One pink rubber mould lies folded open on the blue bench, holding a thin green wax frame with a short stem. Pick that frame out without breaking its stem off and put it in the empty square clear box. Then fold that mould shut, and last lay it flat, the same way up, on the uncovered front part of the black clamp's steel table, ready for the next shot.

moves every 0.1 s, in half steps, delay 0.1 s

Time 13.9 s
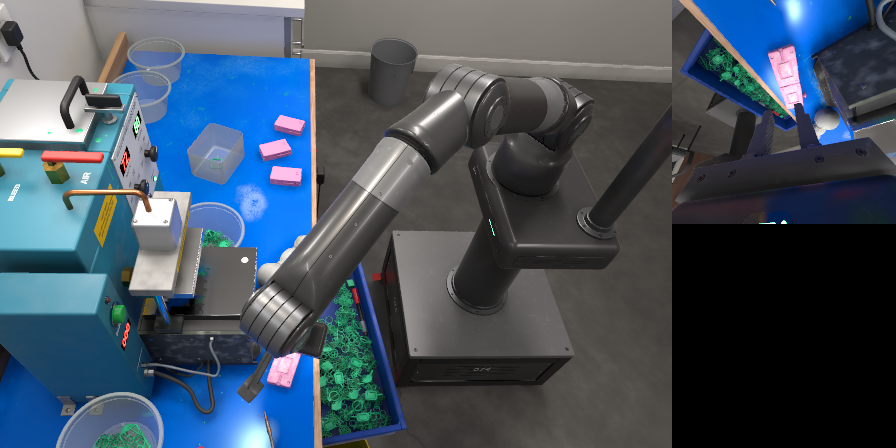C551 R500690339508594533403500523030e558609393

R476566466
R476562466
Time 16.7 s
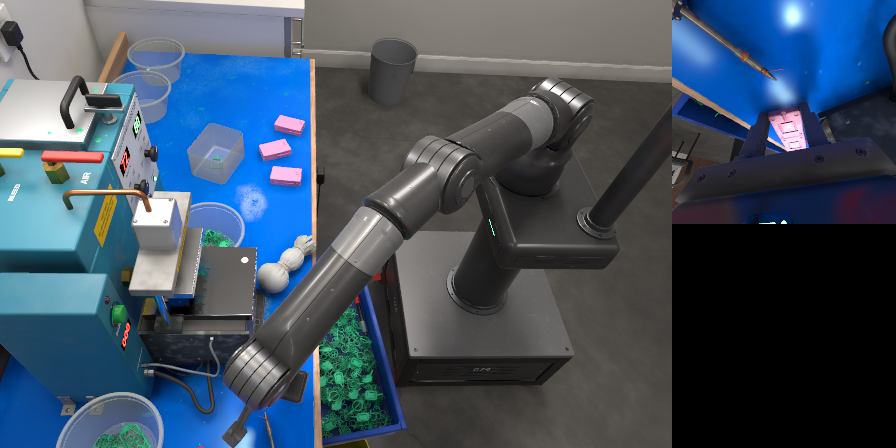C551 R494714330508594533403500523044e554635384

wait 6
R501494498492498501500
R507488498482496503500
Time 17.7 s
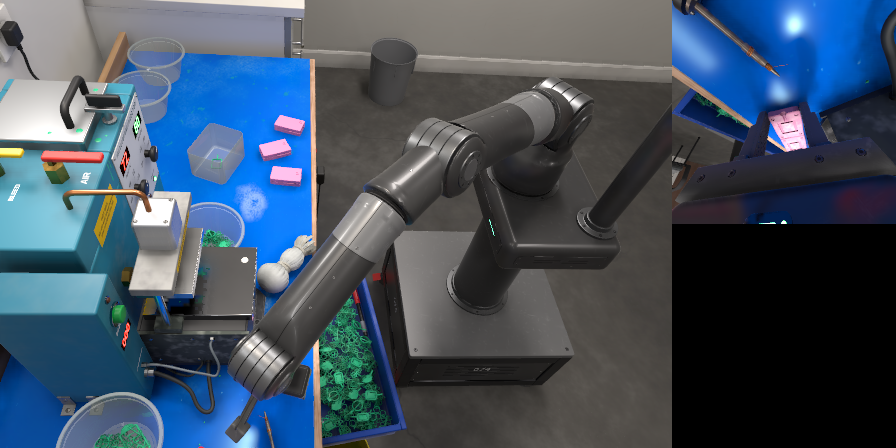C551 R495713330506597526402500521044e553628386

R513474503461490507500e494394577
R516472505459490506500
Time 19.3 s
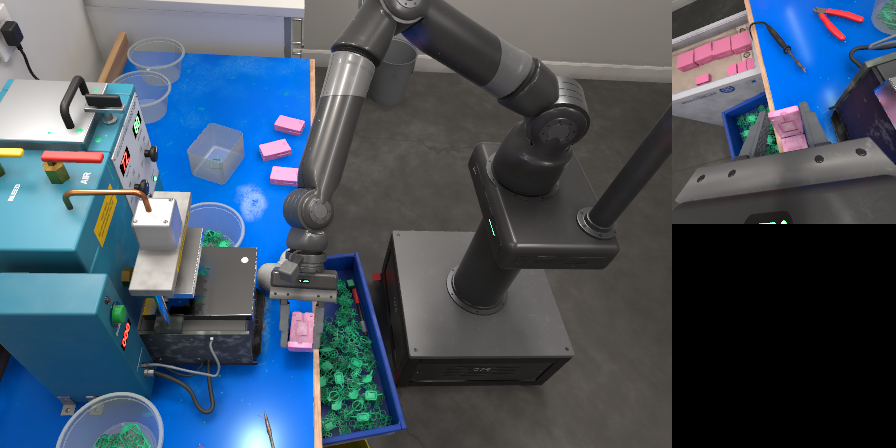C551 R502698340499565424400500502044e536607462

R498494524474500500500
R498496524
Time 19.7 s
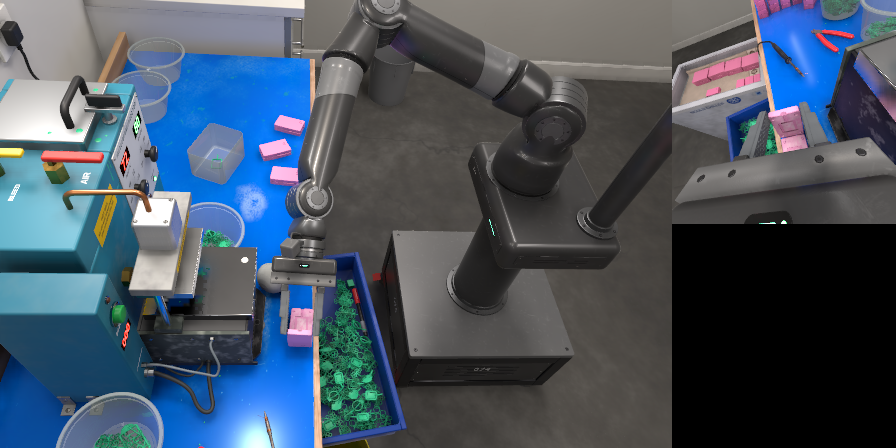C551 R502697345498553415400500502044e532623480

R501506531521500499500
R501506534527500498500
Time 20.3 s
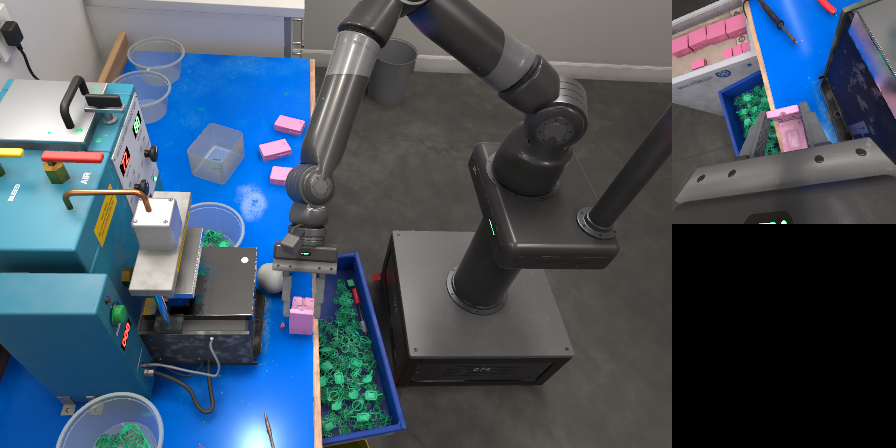C551 R502700355499573432400500502044e539603471

R503538528536500500500
R501542524534500499500
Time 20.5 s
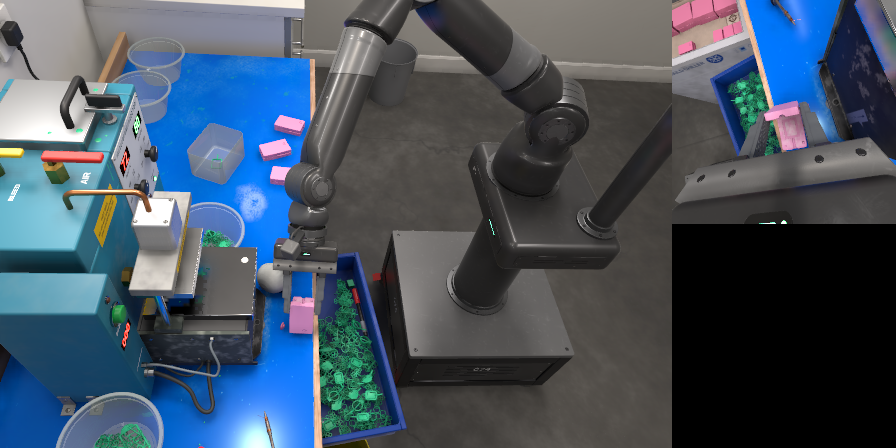C551 R502703359498581441400500502044e542596465

R503540515534498499500
R503540512532498498500
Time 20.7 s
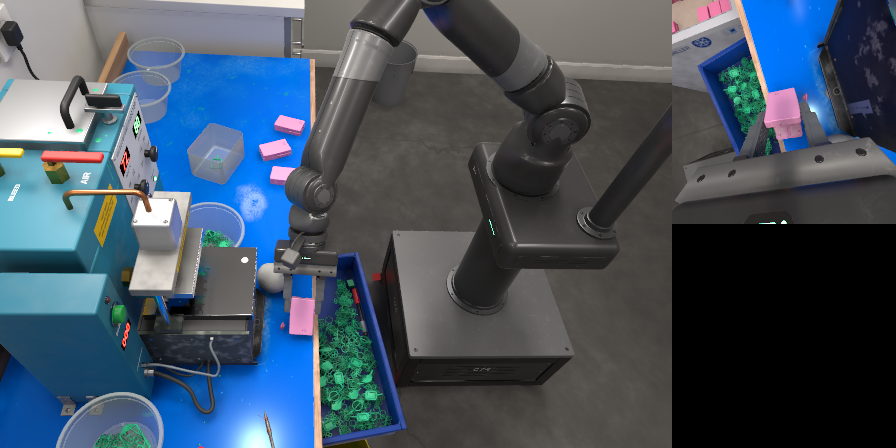C551 R503707361499587451400500502044e545592457

R501532506530500498500
R499528504526500500500
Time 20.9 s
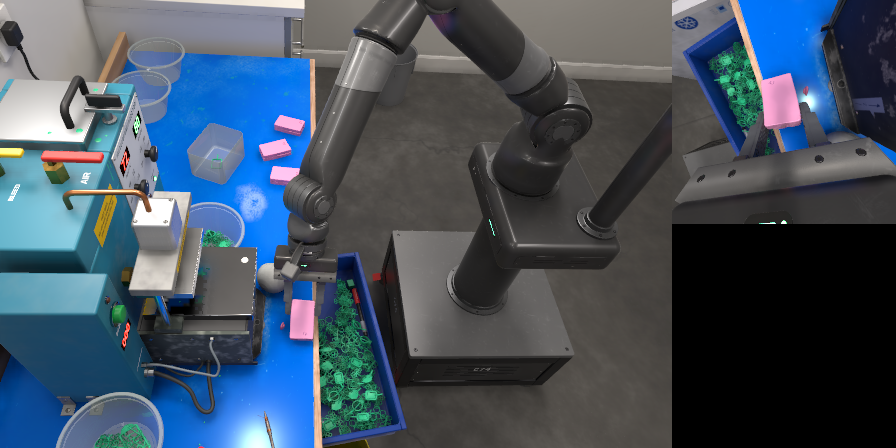C551 R503710363499592461400500502044e546590449

R500522500
R501516498506500499500
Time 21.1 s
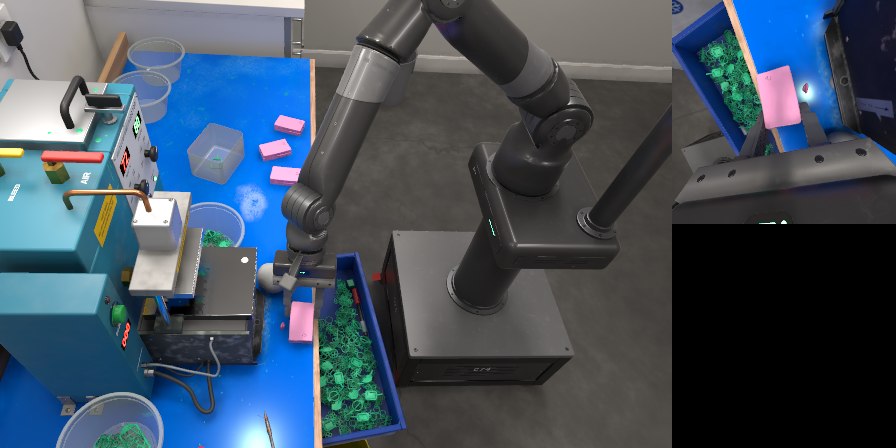C551 R503713363499595468400500502044e547590442

R500510500
R501506498
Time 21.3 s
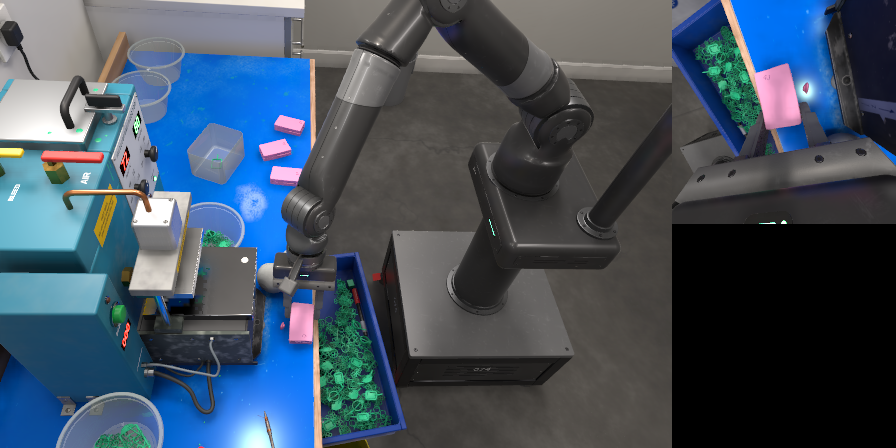C551 R503714363500595469400500502044e547591440

hold
R501502498500500500500
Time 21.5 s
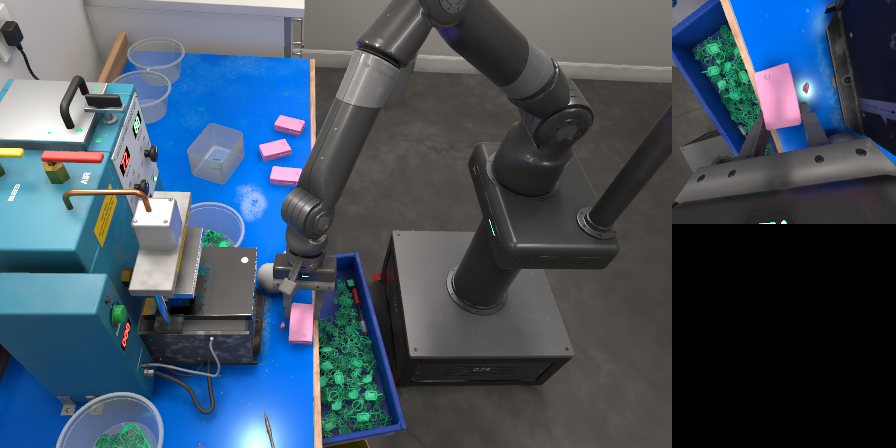C551 R503714363499595469400500502044e547590440

R501500498500500500504
R501490498
R501474498
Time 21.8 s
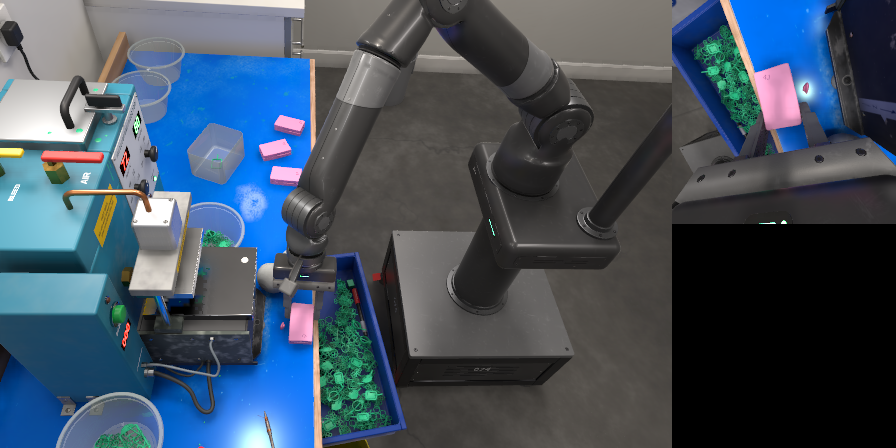C551 R503714363499595469400500502044e547590440

R500456500
R500440500500498500500
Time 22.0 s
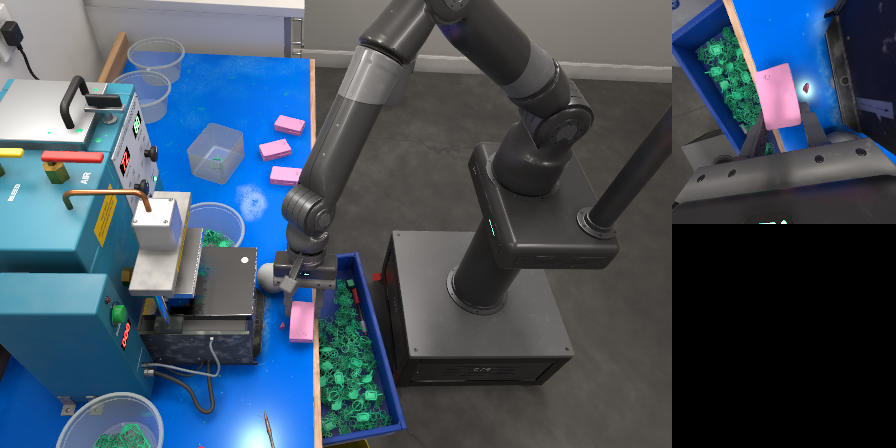C551 R503710363499595469400500502044e549588441

R500418500500496500500
R498398499500494500500
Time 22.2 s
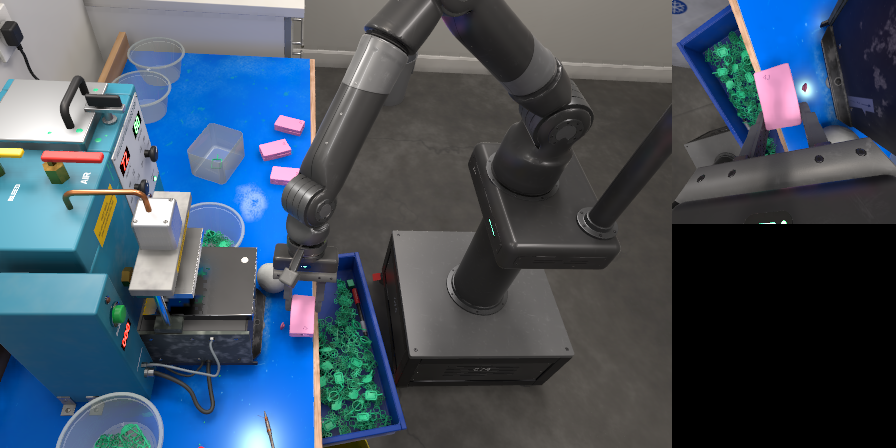C551 R503704363500595469400500501044e550586442

R492390501500494500500
R482392503500494500500
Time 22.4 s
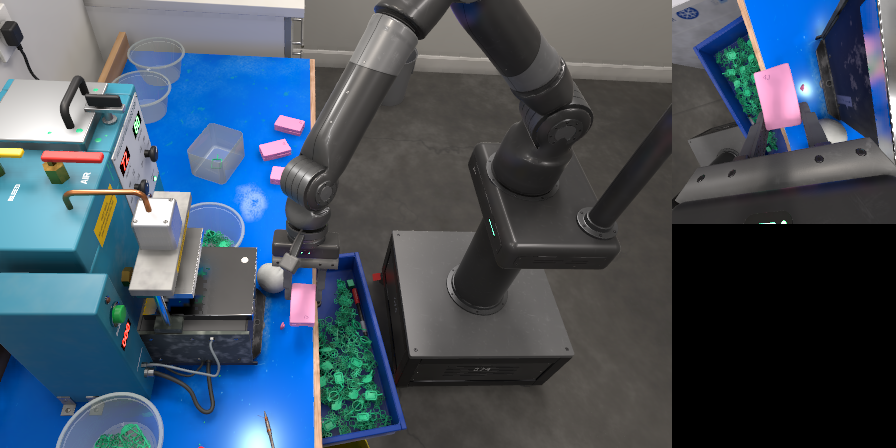C551 R503693363500595469400500499044e554582444

R458404510498496499500
R439420512498496499500
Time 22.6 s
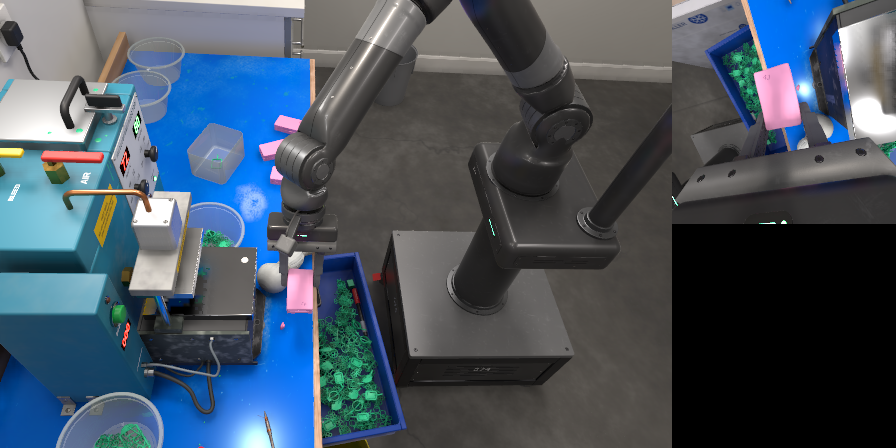C551 R500682363500595469400500497044e558578446

R436448513500496500500
R450470508
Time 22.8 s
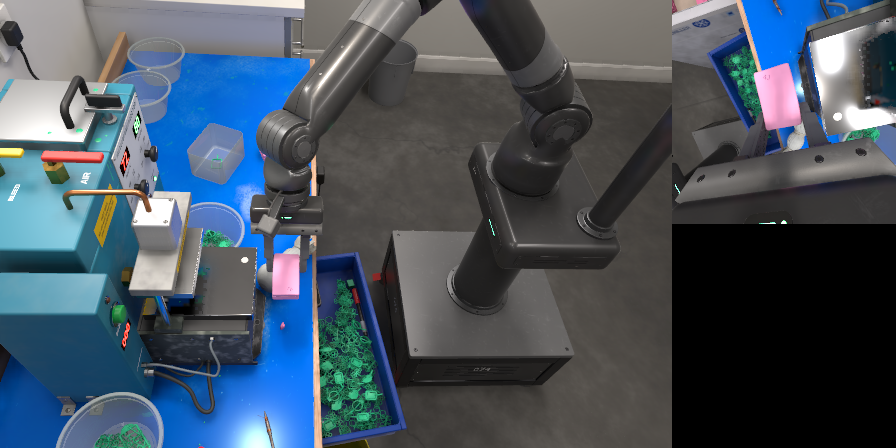C551 R492674365502595469400500496044e557579448

R472488506
hold
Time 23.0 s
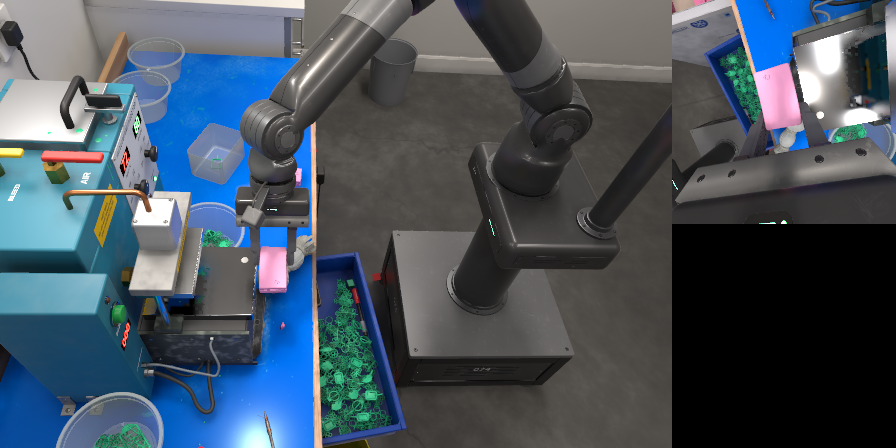C551 R489672366501595469400500495044e556580448

hold
R476500498
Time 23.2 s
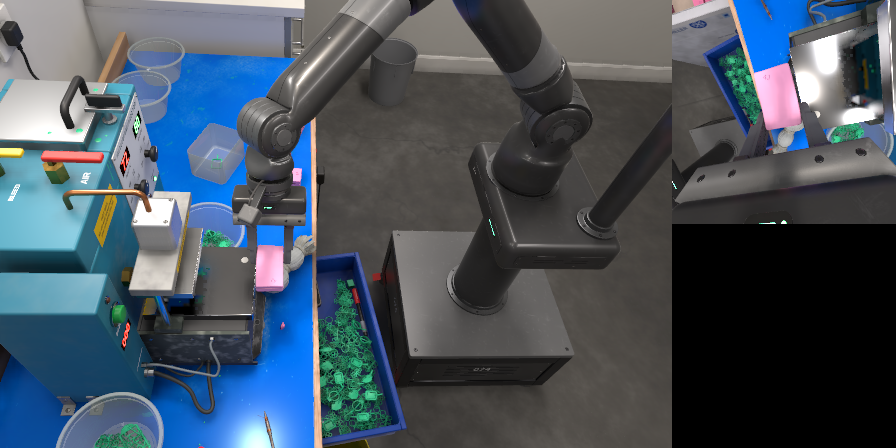C551 R488672366501595469400500495044e555580448

R451500497
R433502497
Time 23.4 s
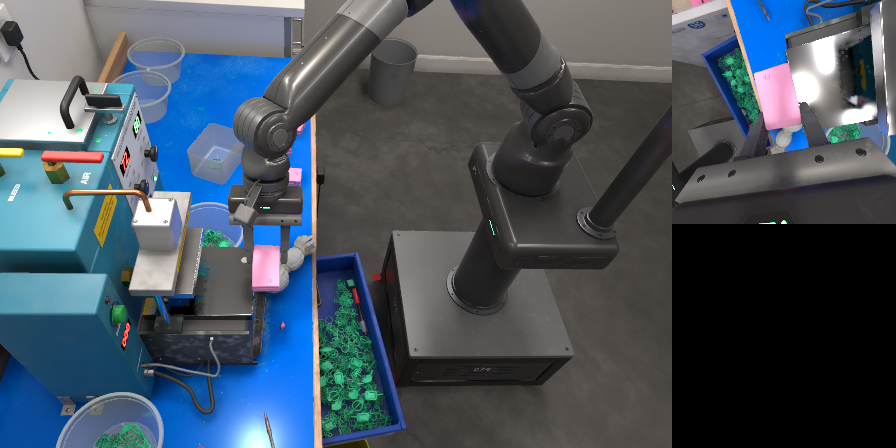C551 R485672366501595469400500495044e555581448

R431504496
R446518497
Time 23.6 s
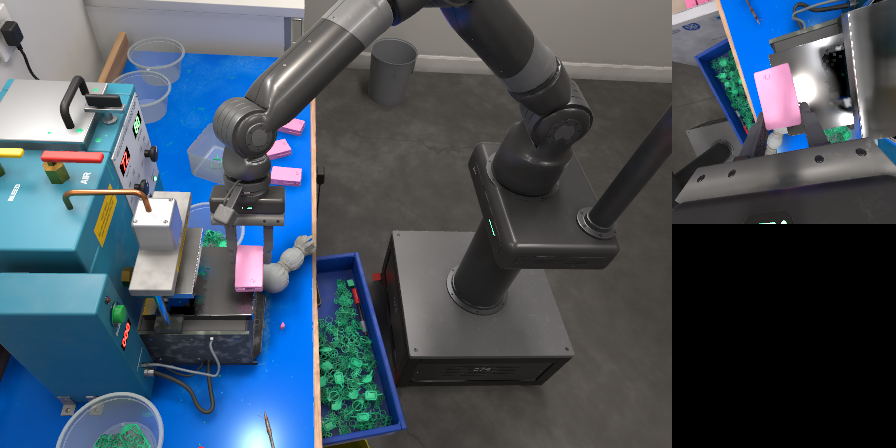C551 R478673365502595470400500495044e551585446

R468528498
R487528500
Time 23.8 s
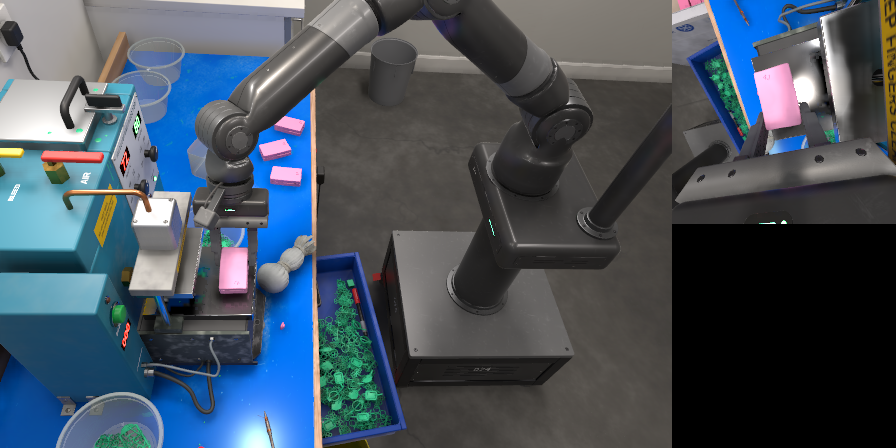C551 R473675365502595470400500495044e547590444

R494522501
R500512500
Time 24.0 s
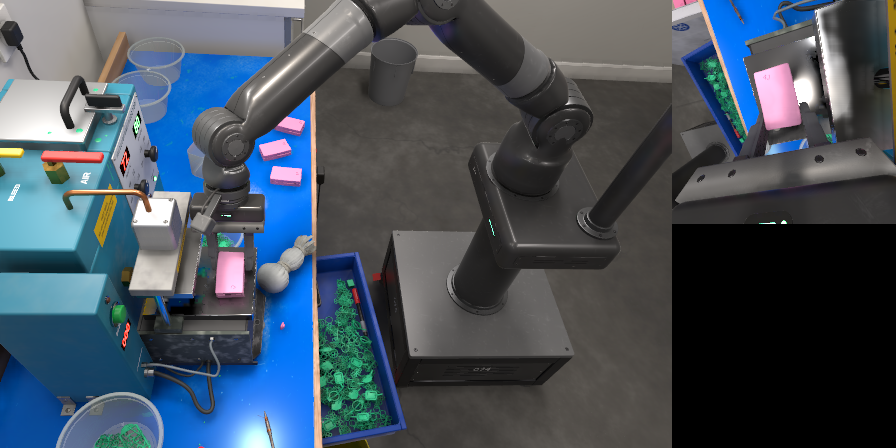C551 R472678365501595469400500495044e545592444

hold
hold
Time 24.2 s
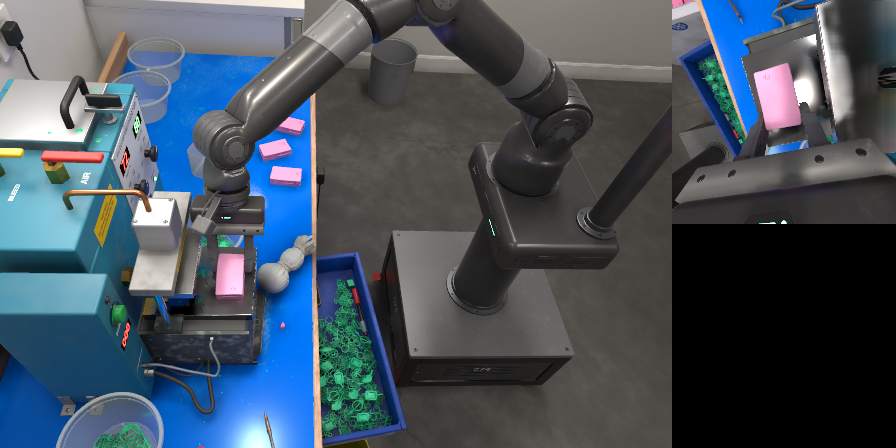C551 R472679365501595469400500495044e545593444

R500500500500502500510
hold
hold
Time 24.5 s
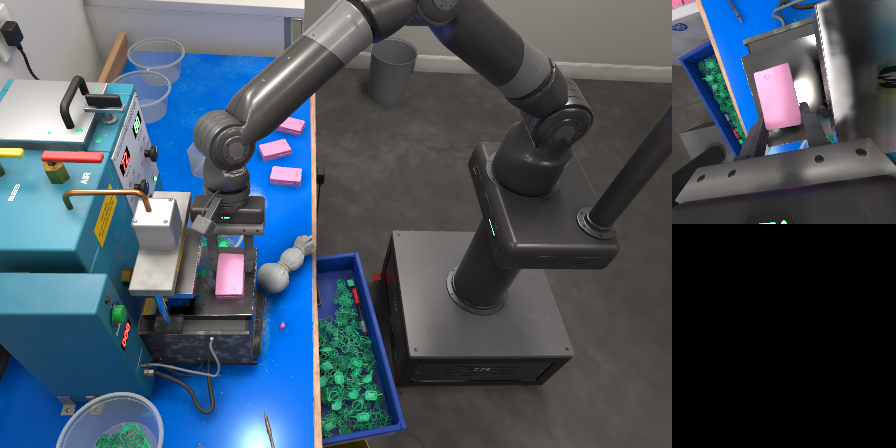C551 R472679365501595469400500496044e545592444

hold
hold
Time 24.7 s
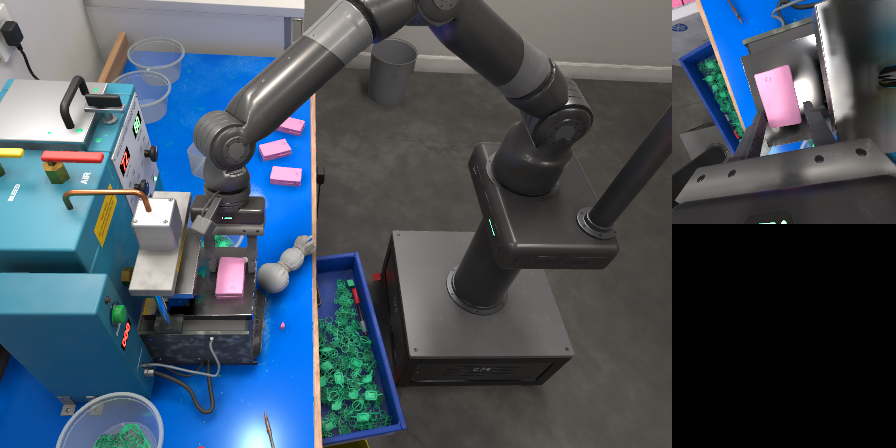C551 R472679365501595469400500496054e545592444

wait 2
R500476500
R503452500
